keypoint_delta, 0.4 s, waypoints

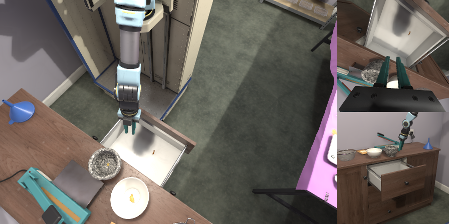R -128 756 237, -10 96 -27, 99 6 -15, 18. Camera 1665, 5 92 40, 100 -5 0

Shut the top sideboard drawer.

R611582633470479471465478451
